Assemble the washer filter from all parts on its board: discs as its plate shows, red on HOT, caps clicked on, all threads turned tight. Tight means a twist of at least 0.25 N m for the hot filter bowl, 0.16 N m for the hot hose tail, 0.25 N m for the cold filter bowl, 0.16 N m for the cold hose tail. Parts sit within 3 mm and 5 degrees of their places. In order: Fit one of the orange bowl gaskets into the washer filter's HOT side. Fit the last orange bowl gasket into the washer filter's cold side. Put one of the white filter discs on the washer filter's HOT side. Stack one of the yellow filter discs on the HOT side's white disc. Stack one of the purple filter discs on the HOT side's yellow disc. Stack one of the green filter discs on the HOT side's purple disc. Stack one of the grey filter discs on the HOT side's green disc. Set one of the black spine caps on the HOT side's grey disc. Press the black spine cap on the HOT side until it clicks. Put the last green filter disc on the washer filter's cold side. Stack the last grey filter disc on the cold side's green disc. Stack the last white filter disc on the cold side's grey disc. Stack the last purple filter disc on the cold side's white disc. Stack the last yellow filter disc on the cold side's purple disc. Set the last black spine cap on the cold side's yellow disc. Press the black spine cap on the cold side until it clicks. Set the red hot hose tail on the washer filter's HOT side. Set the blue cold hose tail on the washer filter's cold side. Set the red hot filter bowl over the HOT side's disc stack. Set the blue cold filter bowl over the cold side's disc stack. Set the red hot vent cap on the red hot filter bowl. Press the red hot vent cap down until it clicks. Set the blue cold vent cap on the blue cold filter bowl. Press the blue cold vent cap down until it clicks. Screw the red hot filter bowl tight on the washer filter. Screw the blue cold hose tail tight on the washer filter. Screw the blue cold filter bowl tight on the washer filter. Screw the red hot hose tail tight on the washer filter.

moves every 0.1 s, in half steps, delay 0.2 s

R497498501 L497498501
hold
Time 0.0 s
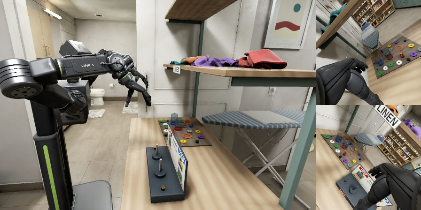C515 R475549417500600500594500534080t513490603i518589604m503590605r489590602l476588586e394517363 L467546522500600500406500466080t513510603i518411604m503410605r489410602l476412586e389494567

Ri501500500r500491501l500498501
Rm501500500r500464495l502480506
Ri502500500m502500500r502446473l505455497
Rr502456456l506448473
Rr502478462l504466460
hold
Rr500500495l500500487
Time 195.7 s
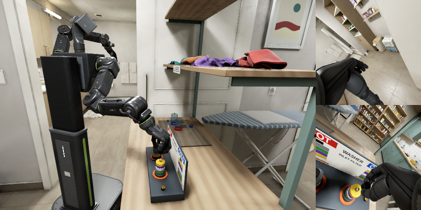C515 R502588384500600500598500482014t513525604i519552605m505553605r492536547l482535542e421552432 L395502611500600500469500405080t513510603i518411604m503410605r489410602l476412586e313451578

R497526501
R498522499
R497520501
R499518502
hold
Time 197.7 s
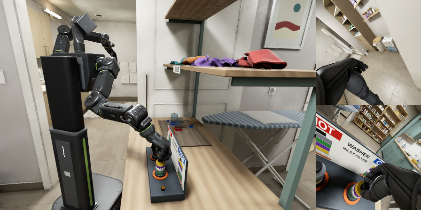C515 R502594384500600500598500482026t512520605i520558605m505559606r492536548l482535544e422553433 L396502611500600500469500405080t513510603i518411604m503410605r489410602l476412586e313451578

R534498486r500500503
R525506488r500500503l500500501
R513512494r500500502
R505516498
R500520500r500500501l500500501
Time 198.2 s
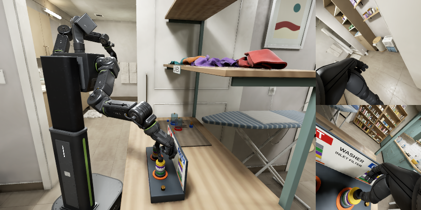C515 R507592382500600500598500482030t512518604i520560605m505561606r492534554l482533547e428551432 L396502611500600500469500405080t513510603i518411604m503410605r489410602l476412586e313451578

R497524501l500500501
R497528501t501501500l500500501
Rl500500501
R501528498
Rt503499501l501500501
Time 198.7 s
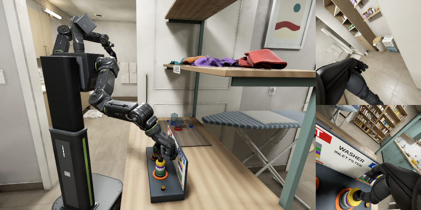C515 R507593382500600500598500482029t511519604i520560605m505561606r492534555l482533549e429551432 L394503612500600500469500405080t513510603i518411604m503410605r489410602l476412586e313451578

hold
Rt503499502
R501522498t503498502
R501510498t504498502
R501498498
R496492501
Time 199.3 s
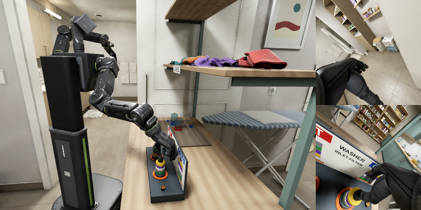C515 R507593382499600500598501482028t511519604i520560605m505561606r492534555l482533550e429550432 L394503612500600500469500405080t513510603i518411604m503410605r489410602l476412586e313451578

R488488504t504497501
R473488510e473520512
R461494514t499500500e472530520
R466506514t498501499e480532521
R477520507t497501499
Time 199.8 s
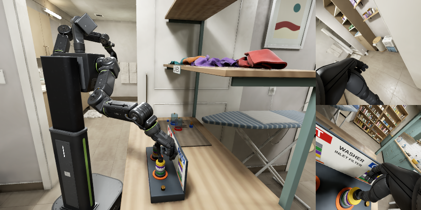C515 R505592382500600500598500482031t515517605i520560605m505561606r492534555l482533550e425553433 L396502611500600500469500405080t513510603i518411604m503410605r489410602l476412586e313451578

R490526503
R496526501
hold
R497508501
hold
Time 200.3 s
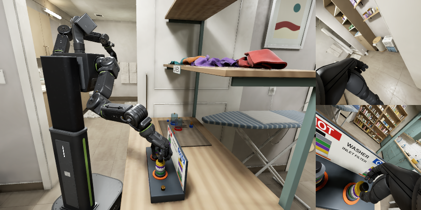C515 R502596384500600500598500482030t513518605i520560605m505561606r492534555l482533550e424556435 L396502611500600500469500405080t513510603i518411604m503410605r489410602l476412586e313451578

hold
hold
Rt500503500i500497500m500496500
Rt500505500i500495500m500494500
Rt500505500i500495500
Rt500505500i500495500m500495500
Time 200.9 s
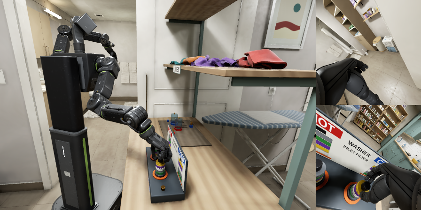C515 R502597384500600500598500482025t513520605i520558605m505558606r492534555l482533550e424556435 L396502611500600500469500405080t513510603i518411604m503410605r489410602l476412586e313451578

R498494499t500501500i500499500m500499500
R498488499t500505499i500497500m500497499r500500499l500500499
R498478499i500498499r500500497l500500498
R497470501i500497499m500496499
R497474501l500500498
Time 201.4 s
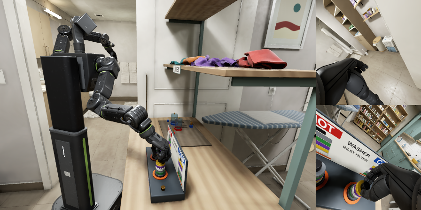C515 R502596384500600500598500482017t513524604i520554606m505554606r492534554l482533549e424556435 L396502611500600500469500405080t513510603i518411604m503410605r489410602l476412586e313451578

R497482501r500501498
Rt500502499i500499500
Rt500499501i500501501m500502501r500500503l500500503
Rr500500503l500500501
Rm500502500r500500502l500500501
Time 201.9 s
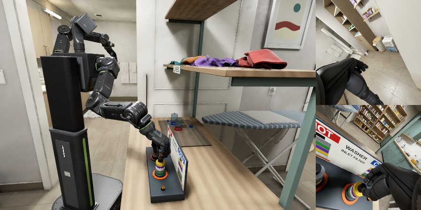C515 R501592384500600500598500482010t513528603i520552605m505551605r492534552l482533547e423555434 L395502611500600500469500405080t513510603i518411604m503410605r489410602l476412586e313451578

R497496501t500493500i500506500m500507500r500500501l500500501
R497488501t500488500i500511500m500512500
R495480509500496500500t500483500i500516500m500517500
R489476526500490500500t500482500i500518500m500518500
R480480550500482500500
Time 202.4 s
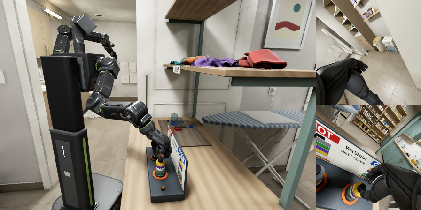C515 R501591384500600500598500483034t513516605i520563606m505563606r492534555l482533550e423555434 L396502611500600500469500405080t513510603i518411604m503410605r489410602l476412586e313451578

R473486579500476500500
R468494605500472500500
R465500625500470500500
R469504639502468501500e448552554
R474508648503468499500e469568572
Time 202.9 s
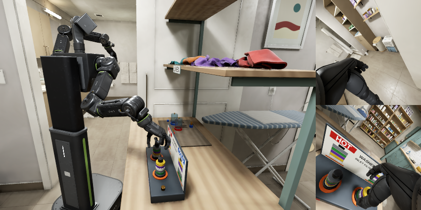C515 R497589399500600499600500498059t512504604i520575606m505576605r492534555l482533550e413559437 L395502611500600500469500405080t513510603i518411604m503410605r489410602l476412586e313451578

R482510648503468499500e482568576
R491512649502470501500e482554566
R499514650502470501500e482538551
R508514649502472501500e485526537
R517516648502472501500e491516525
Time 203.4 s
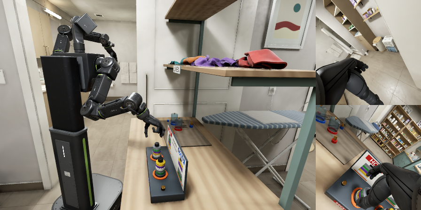C515 R494591428500600499598500518059t512503604i520575606m505576605r492534555l482533550e407570450 L395503611500600500469500405080t513510603i518411604m503410605r489410602l476412586e313451578

R526518646502474501500e497500501
R537520644502474501500e508486477
R546522641503476499500e524474460
R557526636503480499500e547470451
R565532630503482499500e571476459
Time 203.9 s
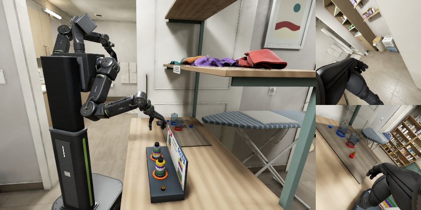C515 R499594457500600499593501536059t512503604i520575606m505576605r492534555l482533550e407570450 L395503611500600500469500405080t513510603i518411604m503410605r489410602l476412586e313451578

R575536621502484501500e594482467
R583538614502486501500e607498490
R586538600503488499500
R582534581
R570530560501494498500
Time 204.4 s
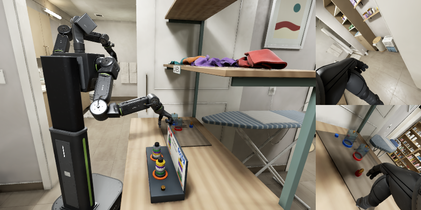C515 R514602480499600499589501545059t512503604i520575606m505576605r492534555l482533550e425567445 L396503611500600500469500405080t513510603i518411604m503410605r489410602l476412586e313451578

R554524540501494498500
R536516525
R521510514501496498500
hold
hold
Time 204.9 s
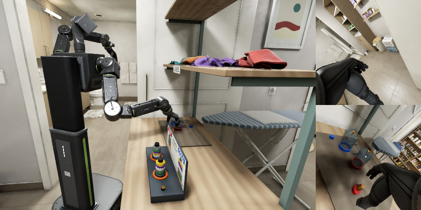C515 R525607489500600500587500549059t512503604i520575606m505576605r492534555l482533550e436570450 L396503611500600500469500405080t513510603i518411604m503410605r489410602l476412586e313451578

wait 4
R499498497
hold
hold
R497498497
hold
hold
hold
R498516499t500503500i500498500m500497500
R498534499t500505500i500496500m500495500
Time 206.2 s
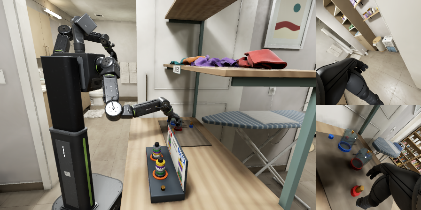C515 R525607489500600500587500549059t512503604i520575606m505576605r492534555l482533550e437570450 L396503611500600500469500405080t513510603i518411604m503410605r489410602l476412586e313451578

R496546499t500505500i500496500
R496548499t500505500i500496500m500495500
R496544499t500504500i500496500m500495500
R496538499t500504500i500496500m500495500
R496530499500500500500t500504500i500495500m500495500
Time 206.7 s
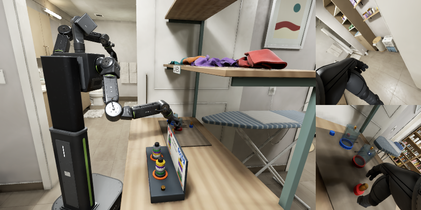C515 R525615489500600500587500550047t513510604i520570606m505569606r492534555l482533550e436571452 L396503611500600500469500405080t513510603i518411604m503410605r489410602l476412586e313451578

R496520499t500504500i500495500m500495500
R498512499500498500500t500504500i500495500m500495500
Rt500504500i500494500m500495500
Rt500504500i500494500m500495500
Rt500504500i500494500m500495500
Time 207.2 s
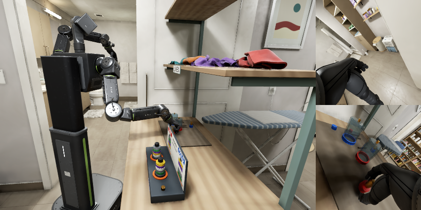C515 R525619489500600500587500550035t513515604i520564606m505562606r492534555l482533550e436572453 L396503611500600500469500405080t513510603i518411604m503410605r489410602l476412586e313451578

Rt500504500i500494500m500494500
Rt500504500i500494500m500494500
Rt500504500i500494500m500494500
Rt499500500i500494500m500499500
Rt500507499i499497499m500497499
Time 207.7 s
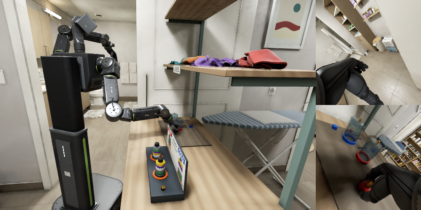C515 R525619489500600500586500550023t513519605i520555606m505555606r492534555l482533550e436572453 L396503611500600500469500405080t513510603i518411604m503410605r489410602l476412586e313451578

Rt501515496i499495498m500495497r500500498l501500498
R497494497500502500500t502519495i499495497m500493496
R493484495500506500500t502517496i499493498m500493497r500500498
R486472491500512500500t502517496i499490497m500491497r500500498l500500498
R476458485500518500500r500500498
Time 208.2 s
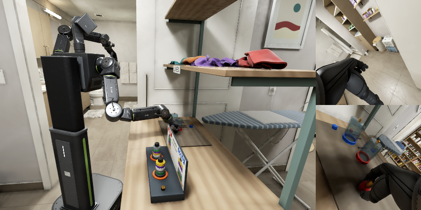C515 R525619489500600500587500550020t512521604i520554605m505554605r492534553l482533548e435572453 L396503611500600500469500405080t513510603i518411604m503410605r489410602l476412586e313451578

R464446475500526500500t502517495r500500498l500500498
R451436464500534500500
R442432453500542500500t503519494i498490497m499490496r500500498l500501498e436488476
R436434442500548500500r500500498e434470458
R434438435500550500500r500500498l500501498e431464455
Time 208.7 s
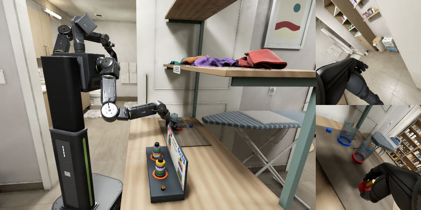C515 R518609484500600500595500533019t513521604i521553605m505553606r492534551l482533545e427572451 L396503611500600500469500405080t513510603i518411604m503410605r489410602l476412586e313451578

R434444428500552500500r500501498e430466463
R436450423500552500500e431462466
R438458415500552500500e433460466
R445466409500550500500e439448462
R449474402500550500500i497489496r499501499l500501499e445440458
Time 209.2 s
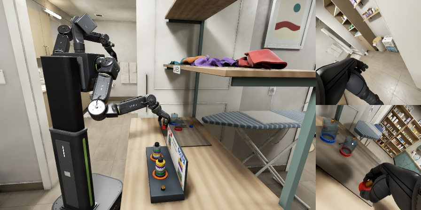C515 R507599472500600500600500501019t513521604i521554606m504553605r492535548l482534543e413565443 L395503611500600500469500405080t513510603i518411604m503410605r489410602l476412586e313451578

R456482396499550502500e453428452
R462490390499552502500e463418449
R469500388500552500500e475416451
R477510388500552500500e485424457
R484522399500548500500e496444469
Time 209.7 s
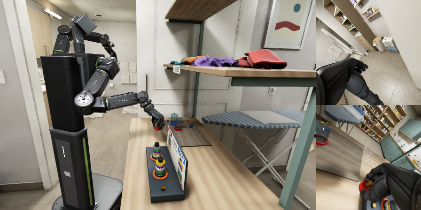C515 R498595452500600500594500467019t514521604i519554605m504552605r491536547l482535543e404551434 L395503611500600500469500405080t513510603i518411604m503410605r489410602l476412586e313451578

R490530418500542500500t501519495i499489497e505468480
R493536440498532499500e508486490
R496536463498524499500e510500497
R498530480498516499500e510506501
R499522491500510500500
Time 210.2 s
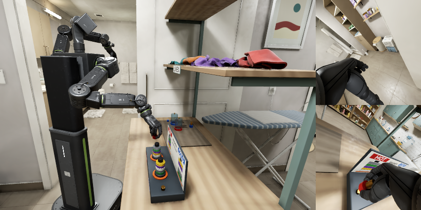C515 R495600434500600501580500441019t513521605i520553606m504552605r491536547l482535543e404544430 L395503611500600500469500405080t513510603i518411604m503410605r489410602l476412586e313451578

hold
R498506499
hold
hold
hold
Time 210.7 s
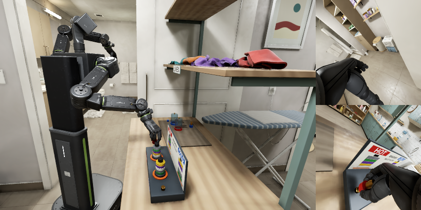C515 R495604433500600500577500436019t513521605i520553606m504552605r491536547l482535543e405545430 L395503611500600500469500405080t513510603i518411604m503410605r489410602l476412586e313451578

Rt500519494m501492496
hold
hold
R499500502
hold
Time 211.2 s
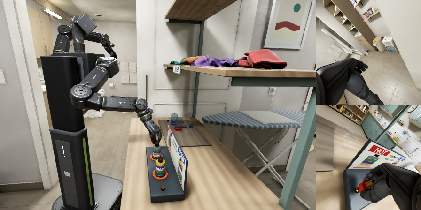C515 R495604433500600500577500436019t511521604i520553606m506553605r491536547l482535543e404545430 L395503611500600500469500405080t513510603i518411604m503410605r489410602l476412586e313451578

hold
Rt503519494m499490496
hold
hold
R501512498
R501524496
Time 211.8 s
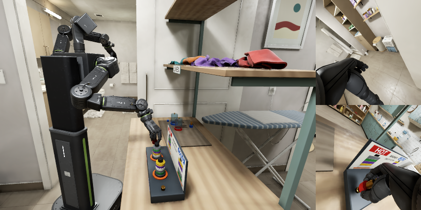C515 R495604433500600500577500436019t512521604i520553606m505553605r491536547l482535543e405545431 L395503611500600500469500405080t513510603i518411604m503410605r489410602l476412586e313451578

R501530496t504519494
R501526498
R500520500
R498516499
R498514499
